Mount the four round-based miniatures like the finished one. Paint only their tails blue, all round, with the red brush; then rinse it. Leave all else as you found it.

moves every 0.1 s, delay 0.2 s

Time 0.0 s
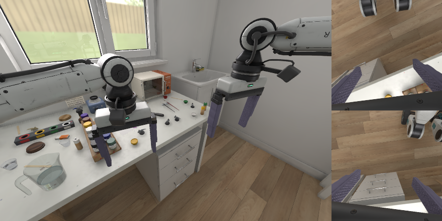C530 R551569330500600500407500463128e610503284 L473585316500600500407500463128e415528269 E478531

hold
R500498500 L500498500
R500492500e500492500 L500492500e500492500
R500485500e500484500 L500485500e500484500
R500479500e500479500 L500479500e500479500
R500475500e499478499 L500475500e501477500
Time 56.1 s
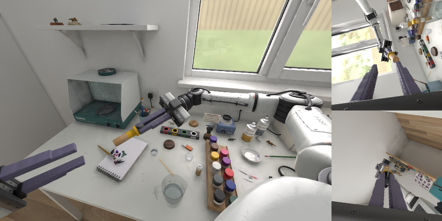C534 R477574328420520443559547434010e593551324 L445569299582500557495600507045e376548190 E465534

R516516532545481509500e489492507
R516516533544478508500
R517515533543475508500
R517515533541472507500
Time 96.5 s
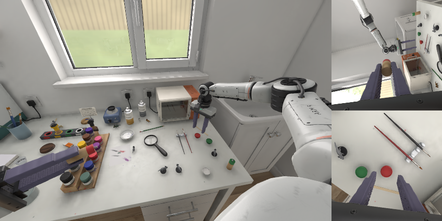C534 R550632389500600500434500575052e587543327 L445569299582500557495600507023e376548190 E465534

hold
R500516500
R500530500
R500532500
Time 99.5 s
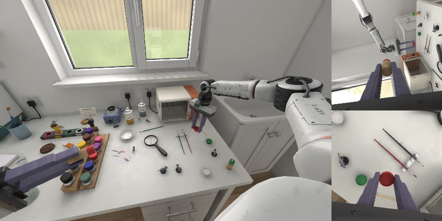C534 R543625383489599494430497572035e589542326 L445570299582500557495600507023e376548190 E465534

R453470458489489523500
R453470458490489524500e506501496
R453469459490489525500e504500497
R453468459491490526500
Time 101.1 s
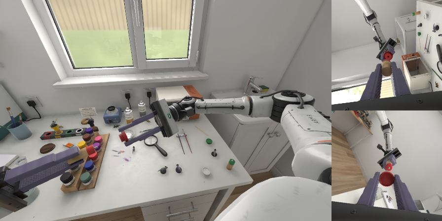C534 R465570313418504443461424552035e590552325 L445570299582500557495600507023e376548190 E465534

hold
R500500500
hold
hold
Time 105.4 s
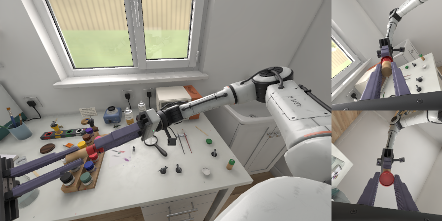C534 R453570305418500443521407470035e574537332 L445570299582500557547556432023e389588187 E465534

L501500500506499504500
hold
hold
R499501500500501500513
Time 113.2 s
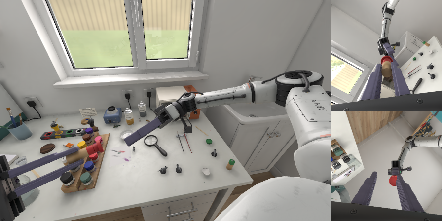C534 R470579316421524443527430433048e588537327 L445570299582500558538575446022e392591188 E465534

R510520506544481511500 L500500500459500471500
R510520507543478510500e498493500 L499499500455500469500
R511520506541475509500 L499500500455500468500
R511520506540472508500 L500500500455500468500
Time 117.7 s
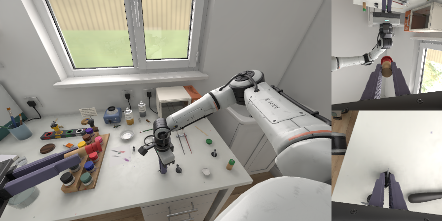C534 R496646333501600500458501591010e560540335 L445569299582500558443518580022e377558187 E465534

hold
R500481500 L500500500491500494500
R498461499499502502500e513479496 L500500500482500487500
R493448495493506508500 L500499499474500481500e498489502
R487442491486510515500 L500499500467500477500
R479441486478515524500 L501499500464500475500
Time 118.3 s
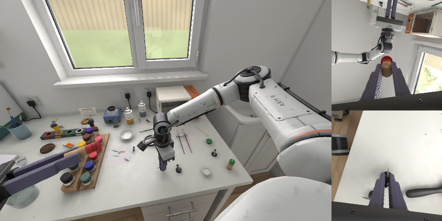C534 R496637333499600499459500591010e563535334 L445569299582500558446534577022e377556187 E465534

R473442482470519529500 L501500500463500474500
R471441482465520531500 L500500500465500475500
R471439484462518530500 L499500500469501478500
R472438485459516528500 L499499500476501483500
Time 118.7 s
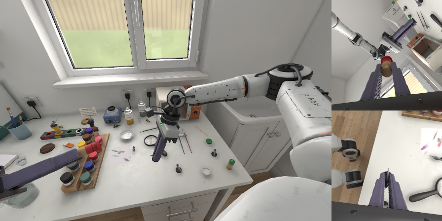C534 R487612327465590473476519595010e583535329 L445568299582500558469584544022e376551188 E465534

R473437486457513527500 L500499501484500489500
R471440484459509525500e498519501 L501500500492500495500
R468448483464505521500e489516506
R467466481475503513500
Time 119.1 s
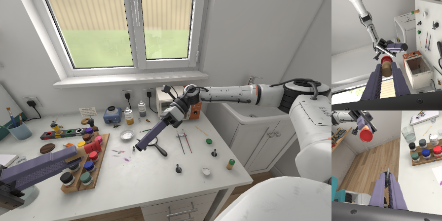C534 R475584319426540446480564574010e592544324 L445568299582500557494599509022e376547189 E465534

R470484481487502507500
R482494487495501503500
R494499496
hold
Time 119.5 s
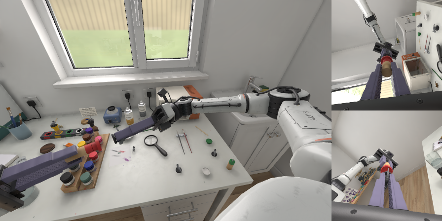C534 R462568311419501442467582548010e586550328 L445568299582500557495600507022e376547189 E465534

hold
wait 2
R500501500
hold
R500501500
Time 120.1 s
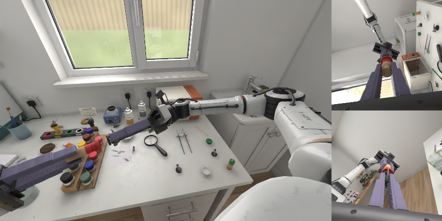C534 R460568310418500442467582547010e585550328 L445568299582500557495600507022e376547189 E465534

hold
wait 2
R493500496
R486500492
R486500492
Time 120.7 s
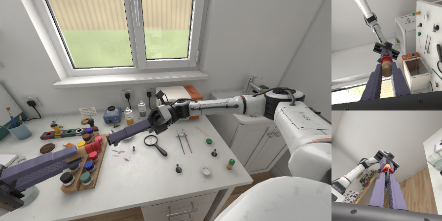C534 R460568310418500442467582547010e585550328 L445568299582500557495600507022e376547189 E465534

R490500493
R492500494
R492500494
R493500494 L503500501
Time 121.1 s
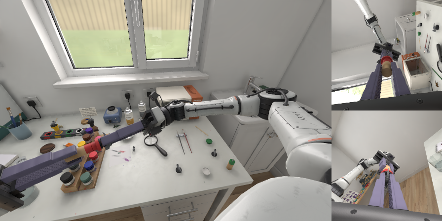C534 R455568307418500442467582547010e582551329 L444568299582500558495600507022e376547189 E465534

hold
hold
L507500502500500500500
hold
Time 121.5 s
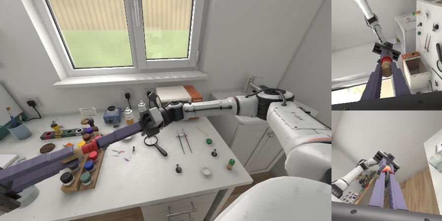C534 R454568307418500443467582547010e581552330 L443568299582500558495600507022e376547189 E465534

R496500495
R497500496
R503500500
R508500504
R507500504
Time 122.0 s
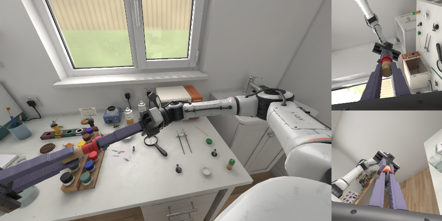C534 R454569307418500443467582547010e581552330 L443568299581500558495600507022e376547188 E465534

hold
L498500499
hold
B500500501
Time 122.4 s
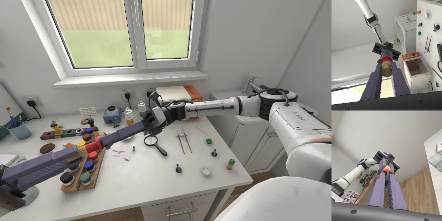C534 R456568307418500442467582547010e582552329 L445568299582500558495600507022e376547190 E465534

B500500506
B500500516
B500500527
L497500498 B500500538
B500500548
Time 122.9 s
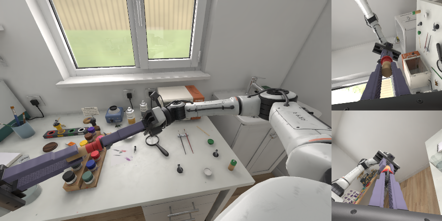C534 R456568307418500442467582547010e582552329 L445568299582500558495600507022e376547189 E465534

R501500501 B500500557
B500500564
B500500569
R501501502 L497500499 B500500573
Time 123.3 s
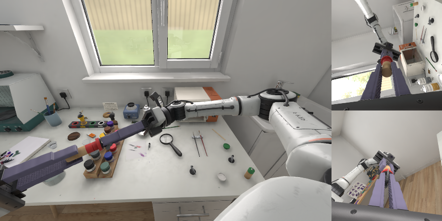C534 R456568307418500442467582547010e582552329 L445568299582500558495600507022e376547189 E465534

B500500576
B500500577
B500500575
B500500572
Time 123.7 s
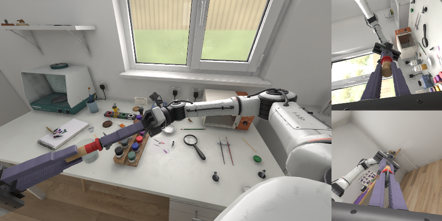C534 R456568307418500442467582547010e582552329 L445568299582500558495600507022e376547189 E465534

B500500567
B500500561
B500500553
B500500545
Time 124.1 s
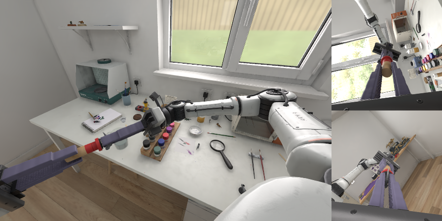C534 R456568307418500442467582547010e582552329 L445568299582500558495600507022e376547189 E465534

L499500499 B500500535
B500500524
L499500500 B500500512
R503500503 B502500503
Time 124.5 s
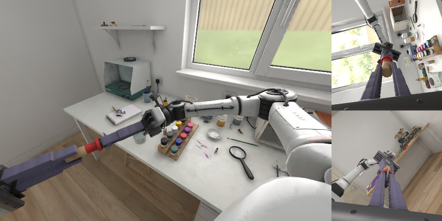C534 R456568307418500442467582547010e582552329 L445568299582500558495600507022e376547189 E465534

L499500500 B510500499
B520500499
B531500500
B540500501
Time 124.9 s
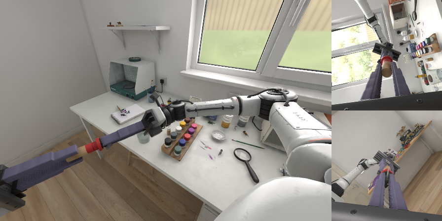C534 R456568308418500442467582547010e582552330 L445568299582500558495600507022e375547190 E465534

B548500501
B555500500
B560500500
B563500500
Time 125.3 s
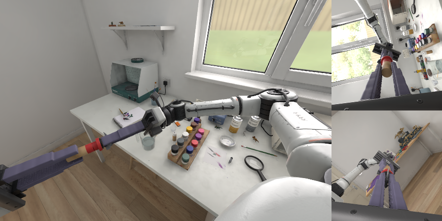C534 R456568307418500442467582547010e582552329 L445568299582500558495600507022e375547190 E465534

B565500500
B566500500
B565500500
B561500500
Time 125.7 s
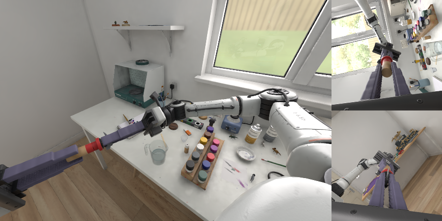C534 R456568307418500442467582547010e582552329 L445568299582500558495600507022e376547190 E465534

B556500500
B550500500
B543500500
B534500500
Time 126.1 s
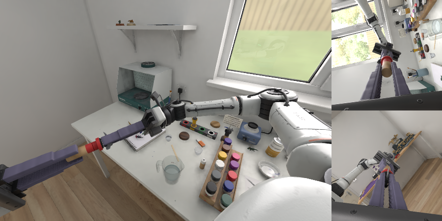C534 R456568307418500442467582547010e583552329 L445568299582500558495600507022e376547189 E465534

B524500500
R503500501500500500500 B514500500
hold
hold
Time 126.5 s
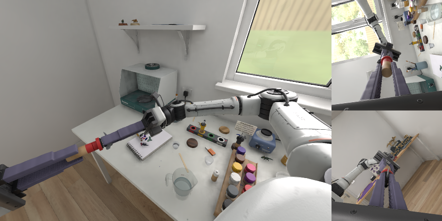C534 R456568307418500442467582547010e583551329 L445568299582500558495600507022e376547189 E465534

R501499499 L501499499500500500524 B500500500
R500500500 L500500500
hold
hold
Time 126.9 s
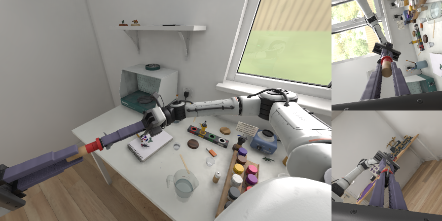C534 R456568308418500442467582547010e582552329 L445568299581500558495600507022e375547190 E465534

hold
hold
hold
R510500507
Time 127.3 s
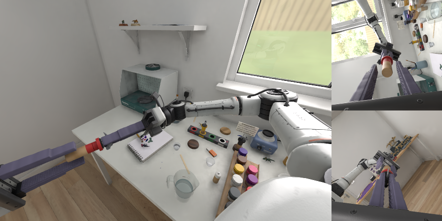C534 R456568307418500442467582547010e582552329 L445568299582500558495600507046e376547190 E465534

R523500517
R535502526503500500500
R542504532507499499500
R544509538515498498500
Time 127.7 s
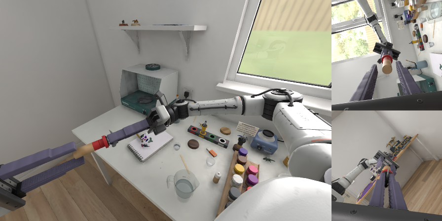C534 R461568311418500442467582547010e586551328 L445568299582500558495600507046e376547190 E465534

R542516541525498496500
R540520543531496494500e507486497
R540521544533493493500
R539522545534490493500
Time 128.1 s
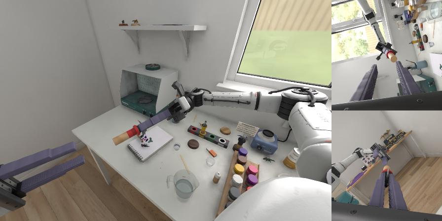C534 R480573327419516443469570564010e594548323 L445568299582500558495600507046e376547190 E465534

R540522546534488492500
R540522546533486491500
R541521546532484491500
R541521546531482490500e487488507
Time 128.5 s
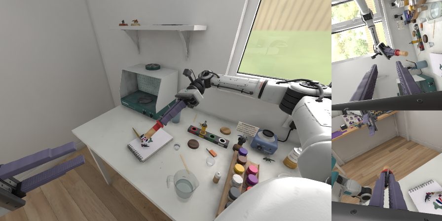C534 R498582347430552450464535586010e594543324 L445568299582500558495600507046e376547190 E465534

R542520547529481488500
R542519548528479487500
R542519548526477486500
R543518548524476485500
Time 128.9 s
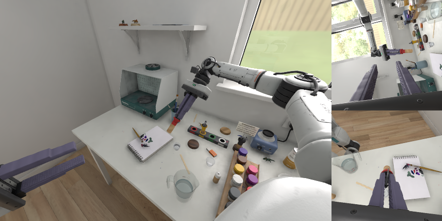C534 R516591367452580465444502583010e588539327 L445568299582500558495600507046e376547190 E465534

R543518549522475483500
R540521546520476483500
R535527540516479484500
R524532529511485488500
